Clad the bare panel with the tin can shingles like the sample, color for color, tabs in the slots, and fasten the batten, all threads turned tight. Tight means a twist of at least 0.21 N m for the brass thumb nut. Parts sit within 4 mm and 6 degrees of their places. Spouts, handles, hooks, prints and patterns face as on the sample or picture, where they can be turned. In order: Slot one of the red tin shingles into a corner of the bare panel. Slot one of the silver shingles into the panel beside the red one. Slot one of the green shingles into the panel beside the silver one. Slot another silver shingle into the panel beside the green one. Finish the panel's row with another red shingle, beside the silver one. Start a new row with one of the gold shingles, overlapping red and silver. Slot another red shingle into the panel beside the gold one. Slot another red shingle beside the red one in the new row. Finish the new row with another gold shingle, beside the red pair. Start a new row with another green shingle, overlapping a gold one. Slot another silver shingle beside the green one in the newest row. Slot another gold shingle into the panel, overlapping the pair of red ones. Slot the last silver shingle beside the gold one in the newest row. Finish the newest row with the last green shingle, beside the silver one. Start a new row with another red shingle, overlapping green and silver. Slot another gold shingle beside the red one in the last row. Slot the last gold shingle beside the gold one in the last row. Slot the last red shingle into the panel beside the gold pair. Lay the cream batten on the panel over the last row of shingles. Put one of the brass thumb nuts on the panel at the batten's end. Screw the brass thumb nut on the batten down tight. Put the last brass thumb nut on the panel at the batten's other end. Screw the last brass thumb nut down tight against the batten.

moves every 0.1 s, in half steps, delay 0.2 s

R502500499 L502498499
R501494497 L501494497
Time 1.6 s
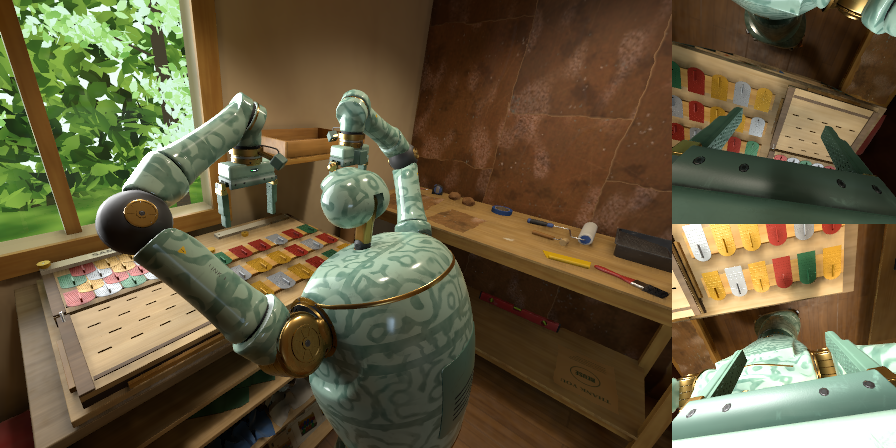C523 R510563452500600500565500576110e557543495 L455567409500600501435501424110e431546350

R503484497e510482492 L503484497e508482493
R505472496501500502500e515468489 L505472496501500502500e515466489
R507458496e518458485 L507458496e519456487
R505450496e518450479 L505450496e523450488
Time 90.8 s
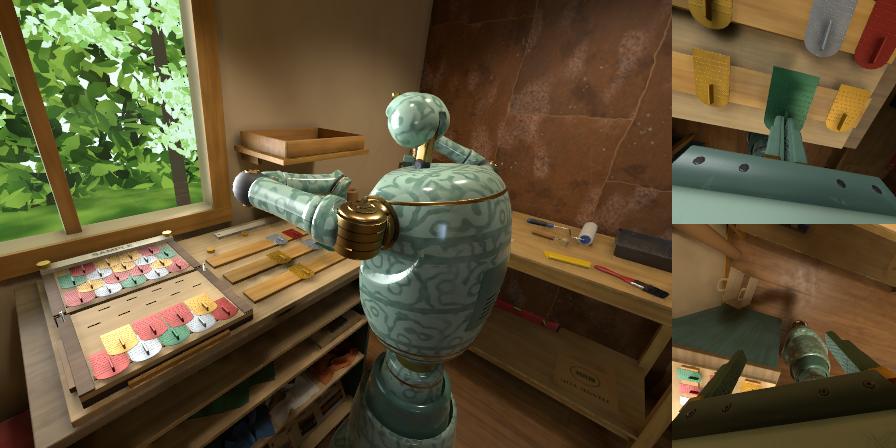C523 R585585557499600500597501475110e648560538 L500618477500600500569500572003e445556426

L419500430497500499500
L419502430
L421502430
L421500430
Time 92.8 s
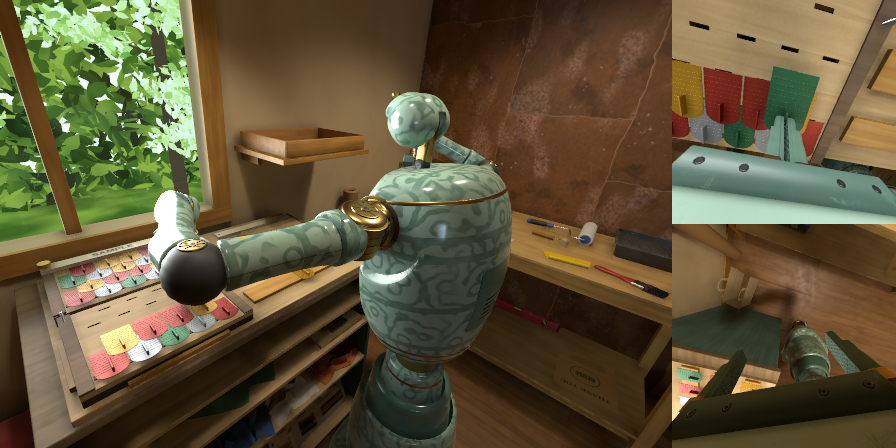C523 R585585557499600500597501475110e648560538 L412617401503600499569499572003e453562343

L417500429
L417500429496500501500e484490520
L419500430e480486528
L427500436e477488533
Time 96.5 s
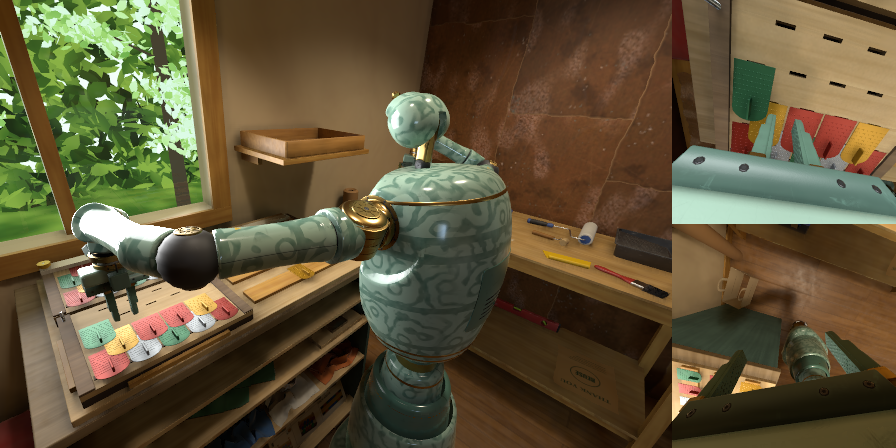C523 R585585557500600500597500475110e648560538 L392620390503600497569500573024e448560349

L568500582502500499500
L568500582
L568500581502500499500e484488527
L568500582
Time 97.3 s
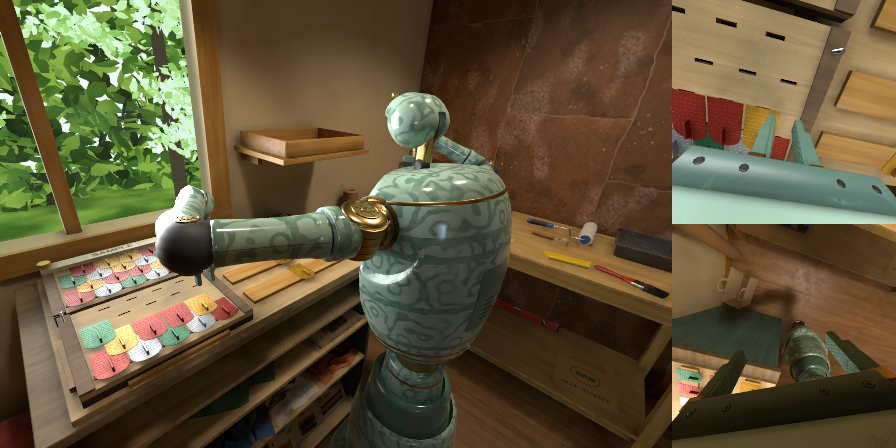C523 R585585557500600500597500475110e648560538 L422620426502600497569500573024e443558360

L568500582502500499500
L568500581e483490573
L568500581
L567500579503500501500
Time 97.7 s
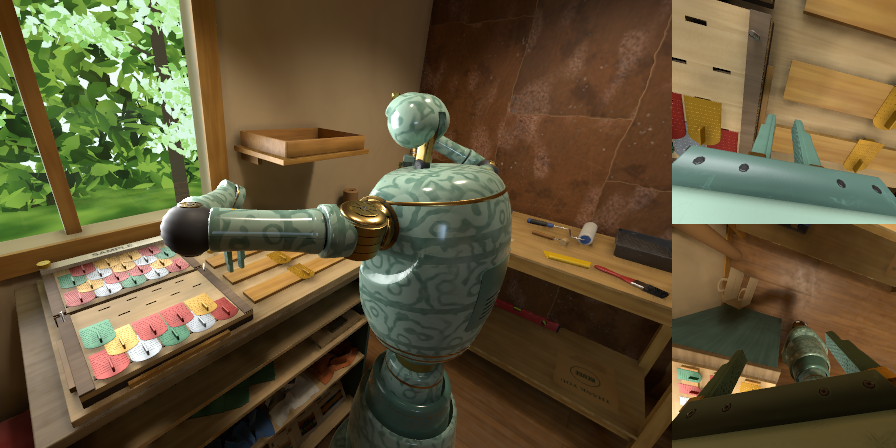C523 R585585557500600500597500475110e648560538 L437620444502600498569500573024e438556376

L568500581
L568498581
L568498581
L568500581
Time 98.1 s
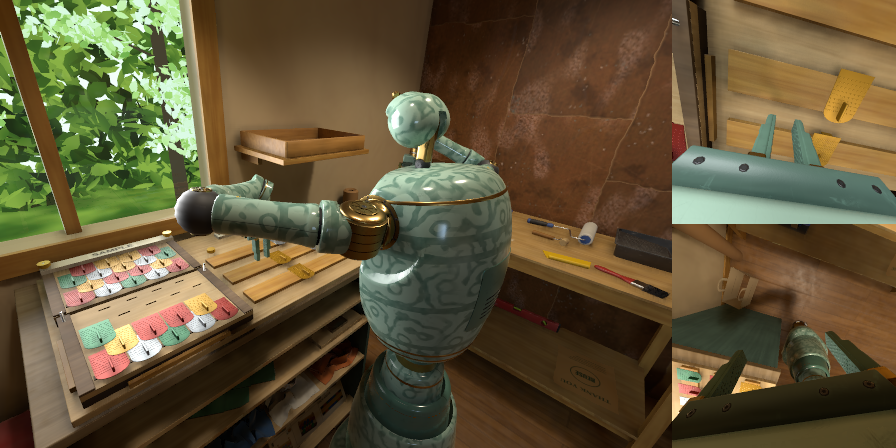C523 R585585557500600500597500475110e649560538 L452620462501600499569500573024e437556395

L566500581
L565500579503502501500
L568498581
L567498579503500501500
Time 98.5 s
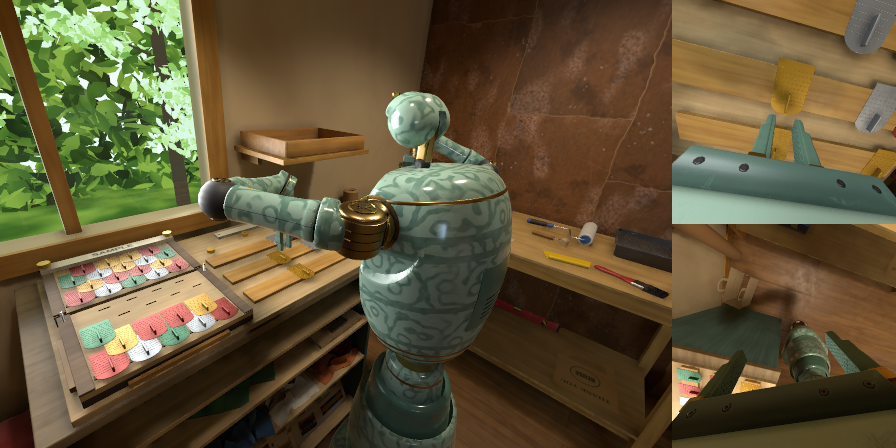C523 R585585557500600500597500475110e648560538 L466620480501600498569500573024e441557417

L565500579
L563504578
L558508571
L539520546
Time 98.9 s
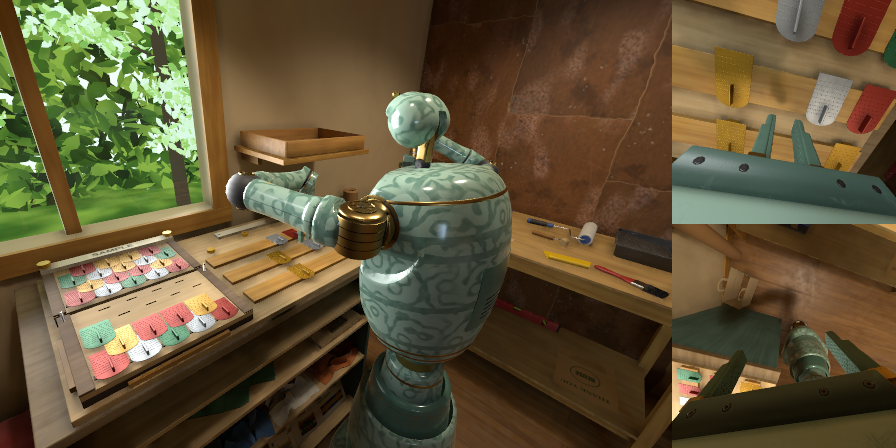C523 R585585557500600500597500475110e648560538 L481620498501600499569500572024e451558436

L517528519503500501500
L502522506
L498512501
hold
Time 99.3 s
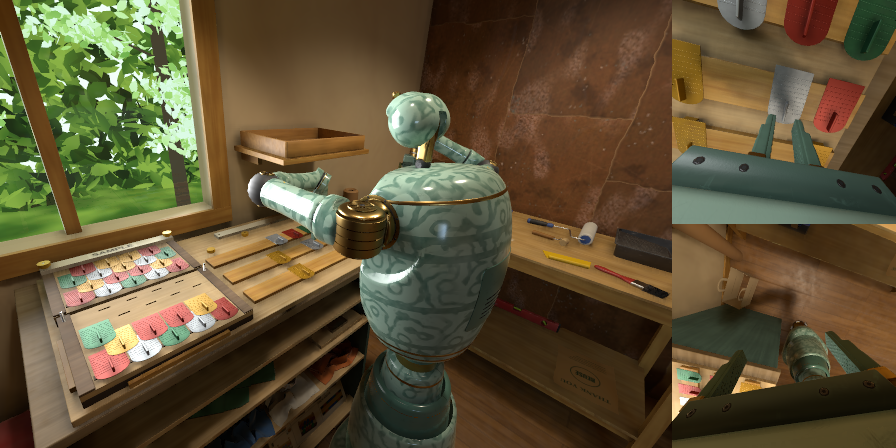C523 R585585557500600500597500475110e649560538 L489625506500600499569500572024e456561443

L499502498
hold
hold
hold
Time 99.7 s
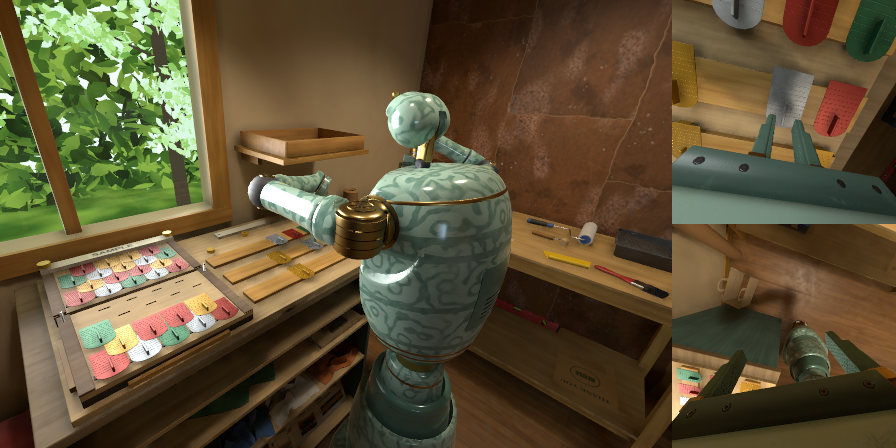C523 R585585557499600500597500475110e649560538 L488626507500600500569500572024e456562443

L500514500
L499528498
L499526498
L499518498
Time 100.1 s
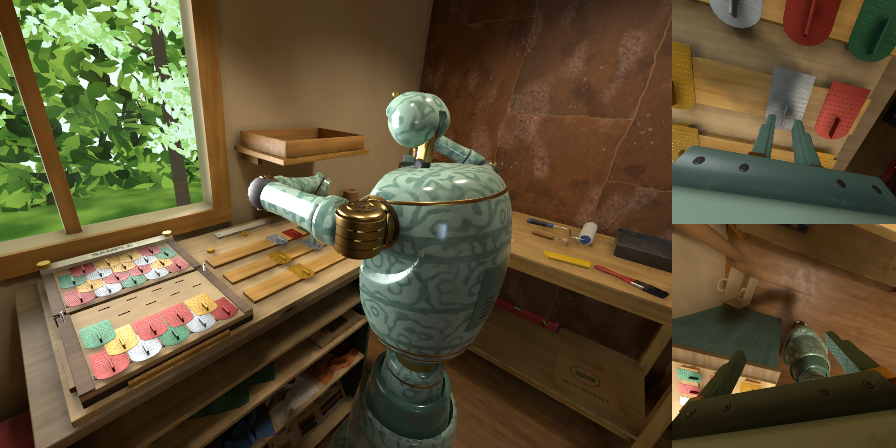C523 R585585557499600500597500475110e649560538 L488629507500600500569500572024e456564443

hold
hold
L502498499500500500476
hold
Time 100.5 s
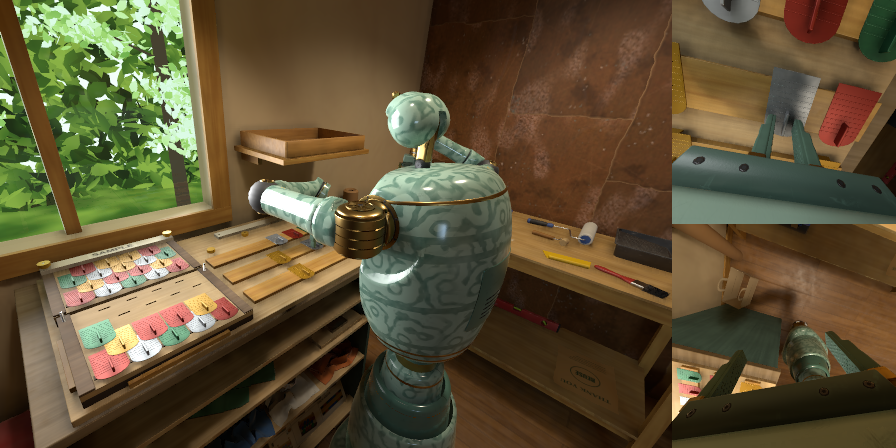C523 R585585557499600500597500475110e649560538 L488632506500600500569500572024e456565443

L500500500
hold
L500496500
L500478500
L499456496
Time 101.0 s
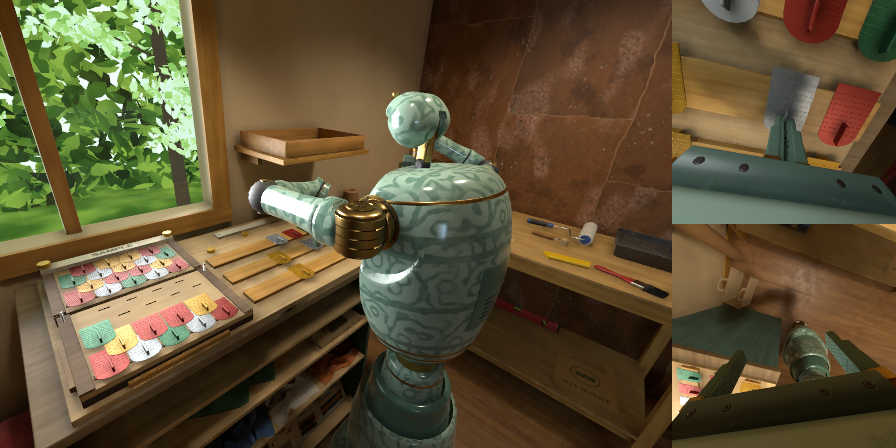C523 R585585557499600500597500475110e649560538 L488632506500600500569500572003e456565443

L491432486
L481420475
L460440452
L444470428
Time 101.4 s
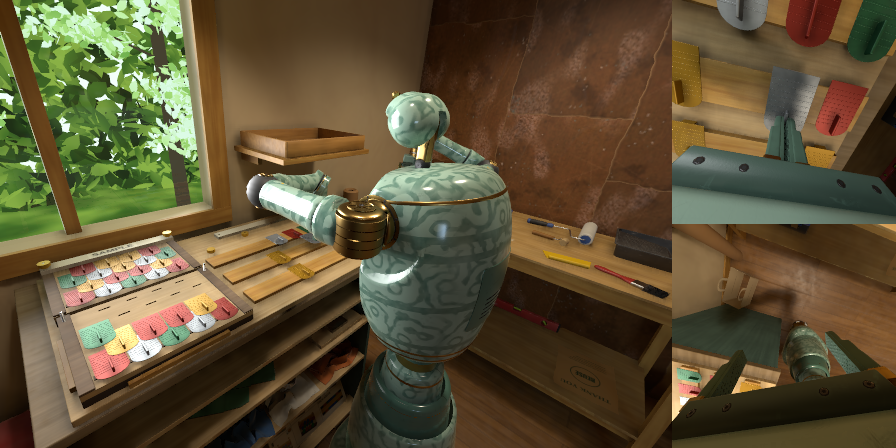C523 R585585557499600500597500475110e649560538 L487620505500600500569500572003e453557440

L436488418497500499500
L433496415
L433500415497500499500
L433500415
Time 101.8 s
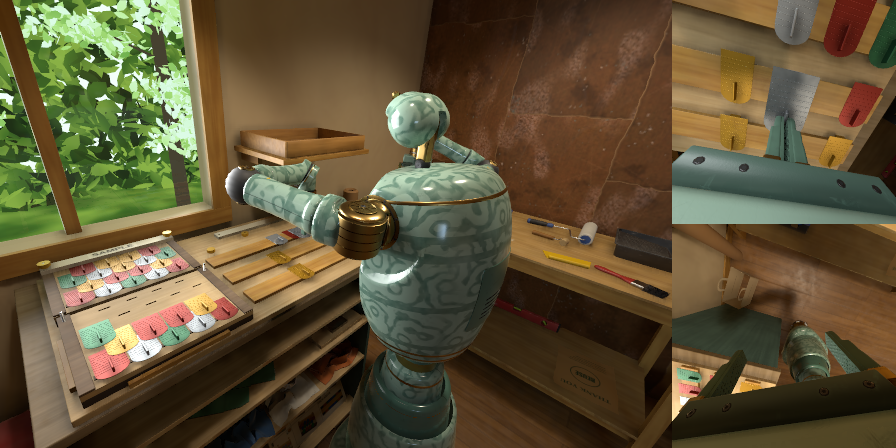C523 R585585557499600500597500475110e649560538 L475614489500600500569500572003e443553422

L434500417
L434502417497500499500
L434502417
L434500417
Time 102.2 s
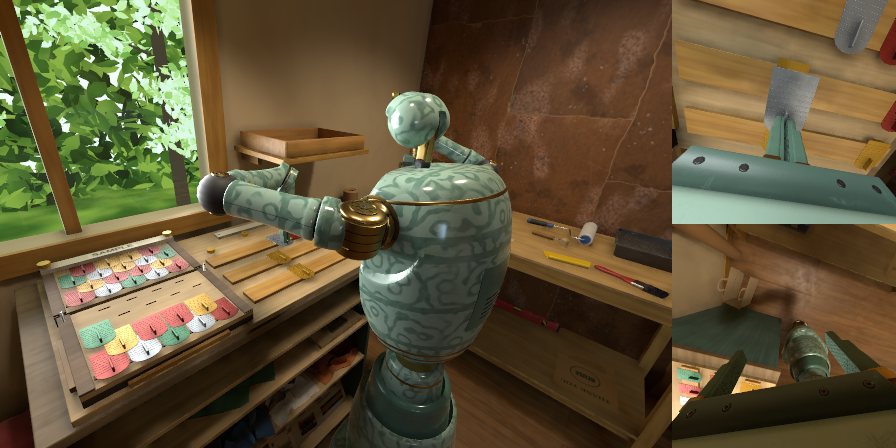C523 R585585557499600500597501475110e649560538 L460614471501600500569500572003e437553400

L433500415
L433500415
L434500417497500499500
L434500417
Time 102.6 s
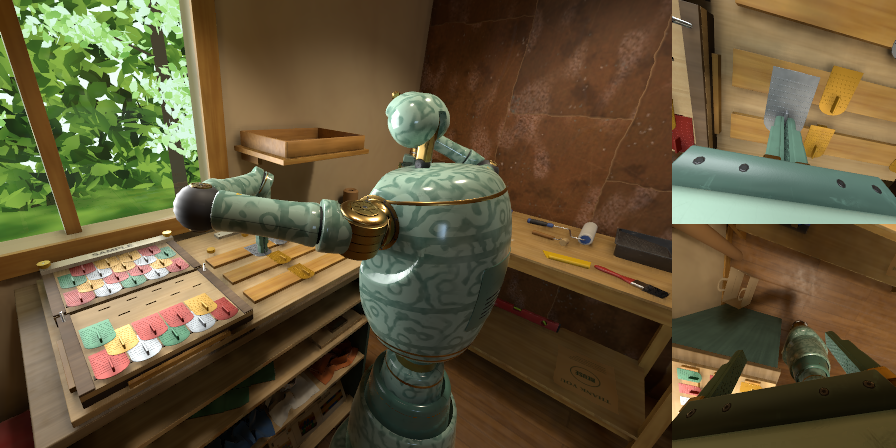C523 R585585557499600500597501475110e649560538 L445614453501600499569499572003e438554379

L434500417
L433498415
L431498416
L432500418498500501500
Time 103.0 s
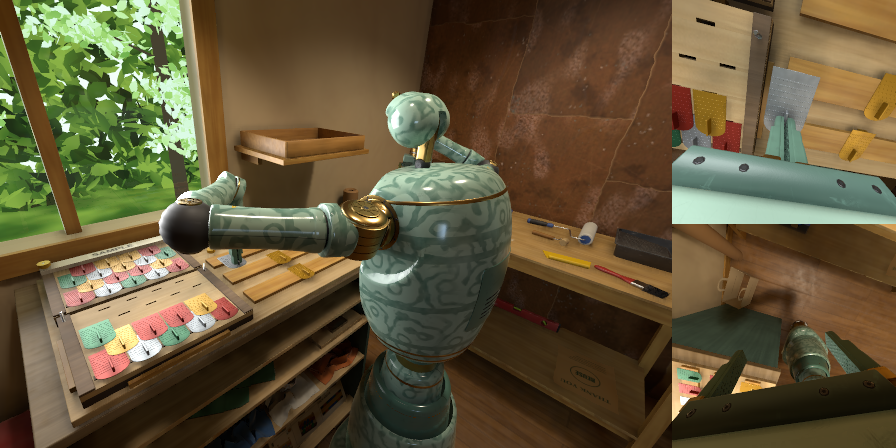C523 R585585557499600500597500475110e649560538 L430614434502600499569499572003e442556362

L434500419
L434500417
L433500415497500499500
L431500416
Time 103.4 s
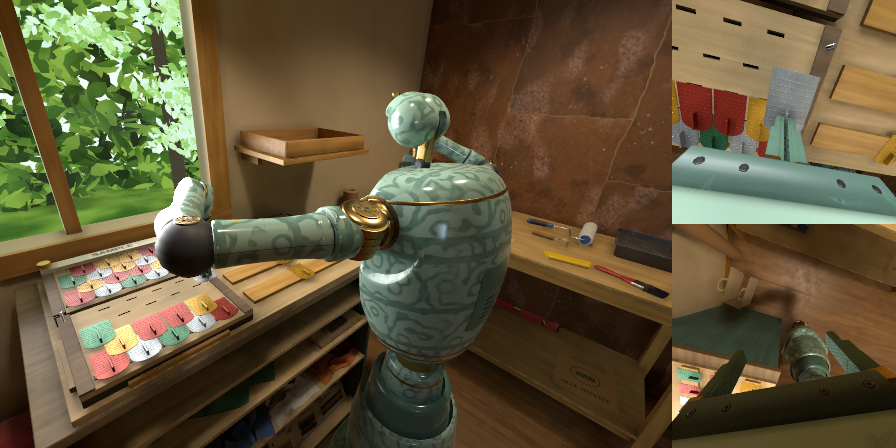C523 R585585557499600500597500475110e649560538 L416614416503600499569499572003e447558351

L432498418
L432500418
L435506421496500501500
L443516431
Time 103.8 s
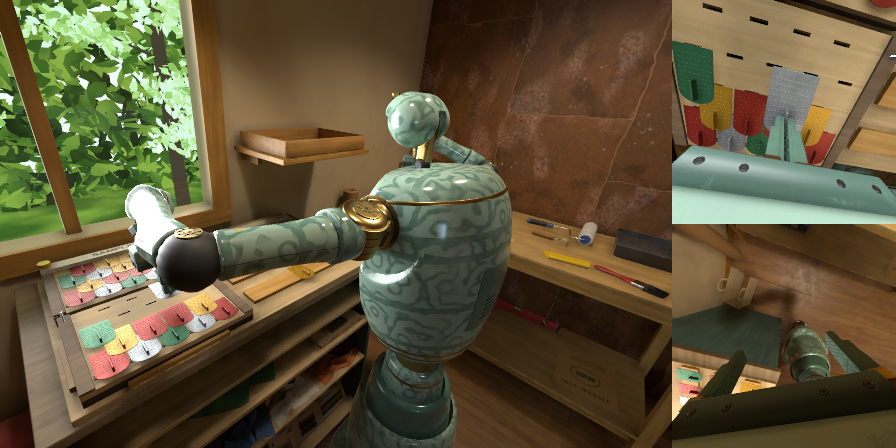C523 R585585557499600500597500475110e649560538 L401614398504600498569499572003e450560347

L464526455
L485532480
L494524496
L498512501
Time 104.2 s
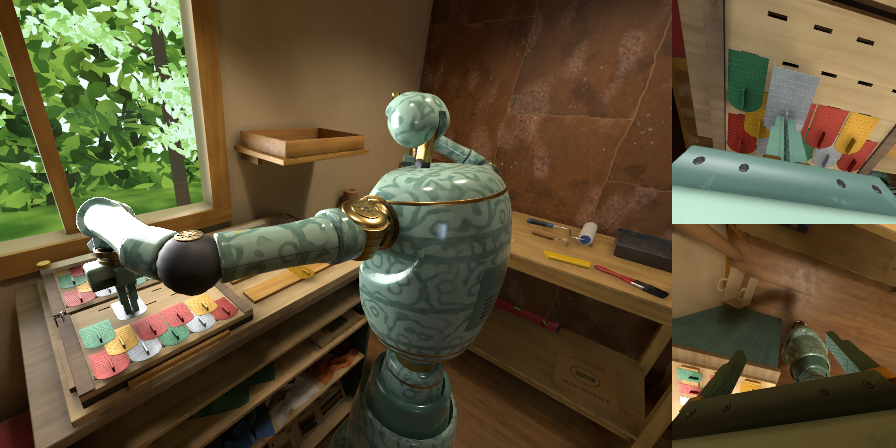C523 R585585557499600500597500475110e649560538 L391619385504600497569500572003e450561348

L500504500
L500502500
hold
hold
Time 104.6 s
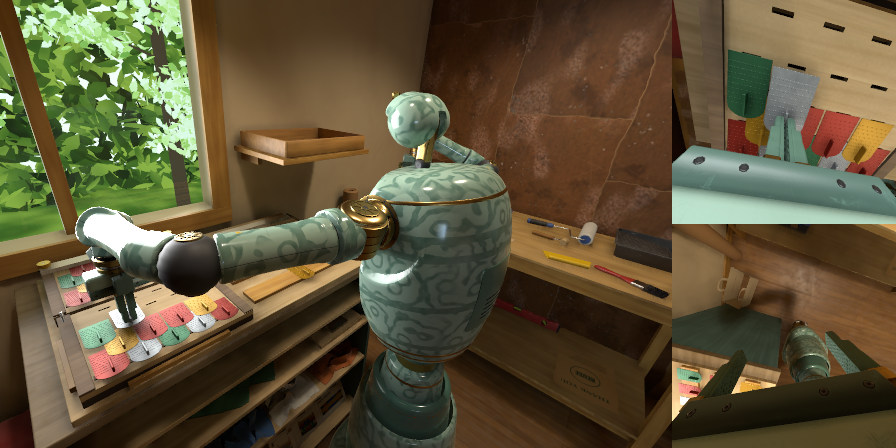C523 R585585557499600500597500475110e649560538 L390622385503600497569500572003e449561348

hold
L499504503
L498508505
L499510503
L500510500
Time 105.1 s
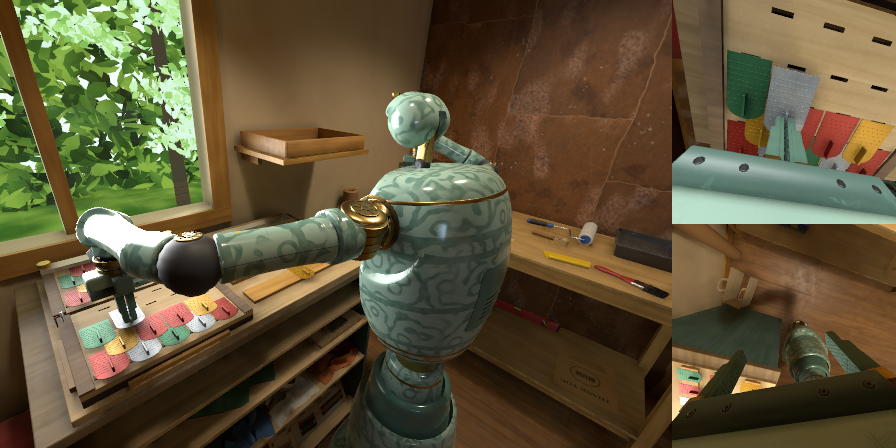C523 R585585557499600500597500475110e649560538 L390622385503600497569500572003e449561349

L500512500
L500514500
L500512500
L502508499
